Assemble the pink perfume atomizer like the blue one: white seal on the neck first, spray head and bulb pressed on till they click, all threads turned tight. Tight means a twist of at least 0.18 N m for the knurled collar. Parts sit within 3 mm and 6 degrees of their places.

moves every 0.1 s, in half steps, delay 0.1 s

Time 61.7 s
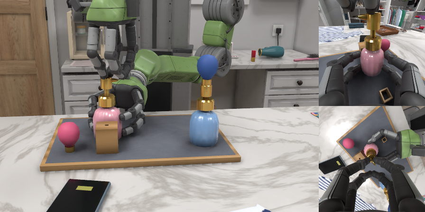C518 R478537413501600502544498590005t518490646i518511647m482505645r482495645e457495483 L474564417475526407403500526049t518533646i518468646m482468646r482533646e543553531

R498522503
R498526503
R496532502
R497538501
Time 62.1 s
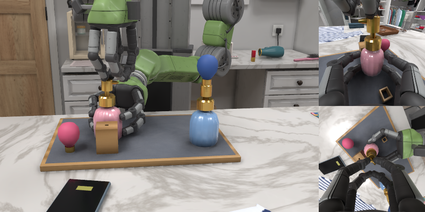C518 R478538413501600501544499590005t518490646i518511647m482505645r482495645e457496483 L474564417475525407403500526049t518533646i518468646m482468646r482533646e543553530

R497540501
R499534502
hold
hold
R498514503
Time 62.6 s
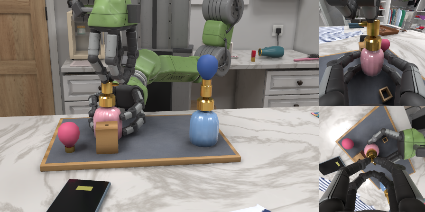C518 R478539413500600501545499590005t518491645i518512647m482505645r482495645e457497483 L474564417475525407403500526049t518533646i518468646m482468646r482533646e543553530

R498498503t500522488r500529481
R498496503t500516492i500472485m500479487r500520488
Rt500503498i500490495m500497497r500503497
R500496507t500494500i500504499m500510501r500490501
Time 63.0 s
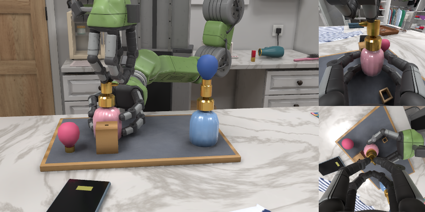C518 R477539412501600502544498590005t518490646i518511647m482505645r482495645e457496483 L474564417475526407403499526049t518533646i518468646m482468646r482533646e543554531

Rt500492501i500506500m500512502r500489502
Rt500492501i500508500m500510502r500490502
Rt500497501i500505501
Ri500502500
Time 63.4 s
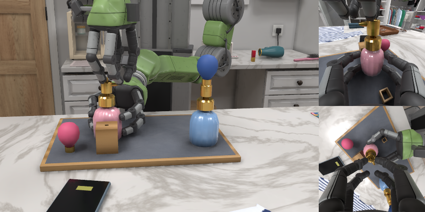C518 R478539413501600502544498590016t518483646i518516646m482515646r482485646e457497484 L474564417475525407403500526049t518533646i518468646m482468646r482533646e543553531

R499496502t500498500i500503500m500504500r500496500
R494484498t500492500i500508500m500509500r500491500
R486472493498496499500
R464466475498488499500
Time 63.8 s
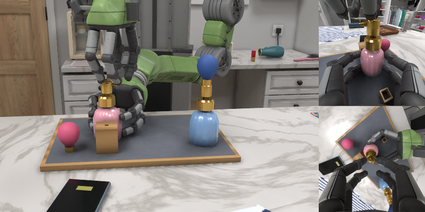C518 R477538413501600502544498590024t518480647i518520646m482520647r482480646e457496483 L474564417475526407403500526049t518533646i518468646m482468646r482533646e543553531

R442472458497482501500e478476465
R435514453497482501500e476508461 Le498502499
R440560456500482500500
R449580465500482500500
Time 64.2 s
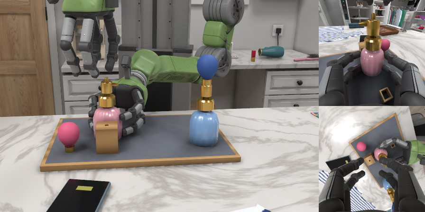C518 R467535405501600501534499594035t518474647i518525647m482525647r482475646e453492477 L474564417475526407403500526049t518533646i518468646m482468646r482533646e543554531

R459578472497486501500
R474562482497492501500
R487542494
R497520501
